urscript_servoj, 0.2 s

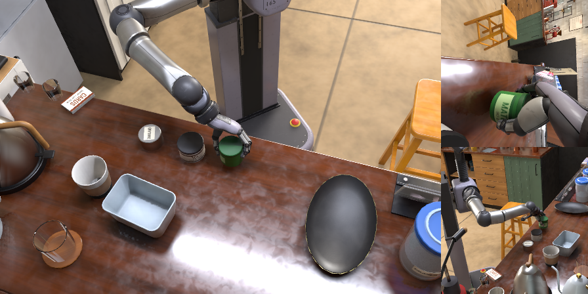R joints 124 92 52 108 104 46 113, 477 -334 51, 40 -22 -89, 40 91 -4, 52, tips 13 11 105, 18 76 106, 4 75 105, -10 70 102. Torso joints 724. Camera 1085 -567 1024, -54 18 -82, 42 90 -7
servoj([2.1562, 1.6082, 0.9120, 1.8802, 1.8121, 0.8096, 1.9763])
rq_move(90)
set_thumb([0.013, 0.011, 0.105])
set_index([0.018, 0.076, 0.106])
set_middle([0.004, 0.075, 0.105])
set_ring([-0.010, 0.070, 0.102])
set_torso([0.724])

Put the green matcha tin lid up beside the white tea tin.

servoj([2.1548, 1.6055, 0.9106, 1.8797, 1.8106, 0.8073, 1.9789])
rq_move(137)
set_thumb([0.015, 0.042, 0.097])
set_index([0.017, 0.059, 0.105])
set_middle([0.004, 0.064, 0.103])
set_ring([-0.011, 0.067, 0.101])
